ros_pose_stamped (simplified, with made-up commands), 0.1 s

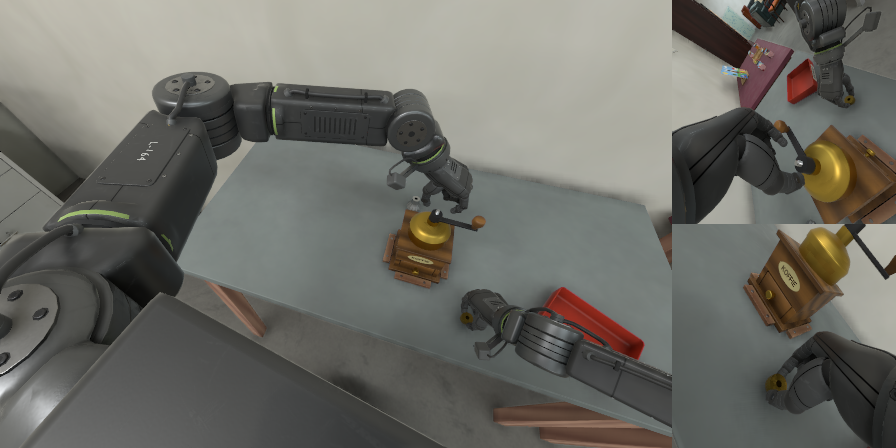R 413 -144 19, 0 0 -100, 84 54 0, 11, tips 13 21 105, 13 52 105, 5 38 53, -8 36 47, -18 35 43. L 516 -4 210, 17 1 -98, -9 100 0, 24, tips 13 -14 104, 13 -65 105, 5 -37 63, -9 -34 55, -18 -32 50. Base. Camera 119 31 626, 53 25 -81, 43 -90 0
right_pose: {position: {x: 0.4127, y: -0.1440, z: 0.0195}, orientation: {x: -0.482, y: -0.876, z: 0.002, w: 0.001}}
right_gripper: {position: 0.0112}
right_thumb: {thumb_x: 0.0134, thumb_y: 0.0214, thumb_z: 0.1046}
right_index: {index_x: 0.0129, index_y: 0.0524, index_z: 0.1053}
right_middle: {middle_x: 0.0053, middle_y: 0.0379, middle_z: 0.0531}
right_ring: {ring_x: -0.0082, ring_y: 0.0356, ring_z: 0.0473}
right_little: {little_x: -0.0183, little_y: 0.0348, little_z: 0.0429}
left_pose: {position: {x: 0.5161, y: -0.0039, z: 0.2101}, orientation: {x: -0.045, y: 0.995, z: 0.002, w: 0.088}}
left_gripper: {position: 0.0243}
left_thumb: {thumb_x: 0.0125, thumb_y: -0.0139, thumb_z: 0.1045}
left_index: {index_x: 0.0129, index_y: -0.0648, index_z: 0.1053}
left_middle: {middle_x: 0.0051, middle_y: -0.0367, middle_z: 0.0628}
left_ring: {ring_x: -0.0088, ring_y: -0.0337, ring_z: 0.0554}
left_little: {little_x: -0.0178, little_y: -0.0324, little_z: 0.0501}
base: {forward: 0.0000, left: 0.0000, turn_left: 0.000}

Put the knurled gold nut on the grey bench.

right_pose: {position: {x: 0.4133, y: -0.1445, z: 0.0197}, orientation: {x: -0.481, y: -0.876, z: 0.003, w: 0.001}}
right_gripper: {position: 0.0128}
right_thumb: {thumb_x: 0.0134, thumb_y: 0.0194, thumb_z: 0.1046}
right_index: {index_x: 0.0129, index_y: 0.0529, index_z: 0.1053}
right_middle: {middle_x: 0.0053, middle_y: 0.0375, middle_z: 0.0533}
right_ring: {ring_x: -0.0083, ring_y: 0.0349, ring_z: 0.0472}
right_little: {little_x: -0.0177, little_y: 0.0341, little_z: 0.0436}
left_pose: {position: {x: 0.5212, y: -0.0026, z: 0.1923}, orientation: {x: -0.062, y: 0.994, z: 0.004, w: 0.087}}
left_gripper: {position: 0.0245}
left_thumb: {thumb_x: 0.0124, thumb_y: -0.0142, thumb_z: 0.1045}
left_index: {index_x: 0.0128, index_y: -0.0653, index_z: 0.1053}
left_middle: {middle_x: 0.0051, middle_y: -0.0372, middle_z: 0.0624}
left_ring: {ring_x: -0.0087, ring_y: -0.0339, ring_z: 0.0549}
left_little: {little_x: -0.0175, little_y: -0.0322, little_z: 0.0500}
